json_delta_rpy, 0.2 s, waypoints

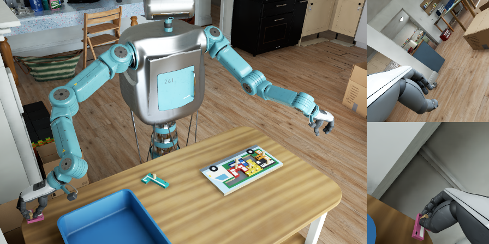R 403 -735 873, -8 -32 -95, -24 -92 33, 5, tips 15 35 124, 21 56 125, 4 55 125. L 634 449 895, -6 22 -97, -33 -92 -19, 25, tips 15 -27 124, 22 -67 125, 4 -67 126. Base. Camera 1288 -710 1706, -71 46 -54, 54 84 0

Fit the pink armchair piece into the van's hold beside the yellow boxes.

{"right": {"position": {"x": -0.1, "y": -0.2, "z": -0.3}, "grip": 0.00, "thumb": {"thumb_x": 0.1, "thumb_y": 4.8, "thumb_z": -1.3}, "index": {"index_x": -0.1, "index_y": -3.2, "index_z": -0.7}, "middle": {"middle_x": 0.0, "middle_y": -1.9, "middle_z": -0.9}}, "left": {"rotation": {"roll": 0.1, "pitch": 0.0, "yaw": 0.0}, "thumb": {"thumb_x": -0.2, "thumb_y": 0.3, "thumb_z": -0.1}, "index": {"index_x": 0.0, "index_y": 0.6, "index_z": 0.0}, "middle": {"middle_x": 0.0, "middle_y": 0.5, "middle_z": 0.0}}}
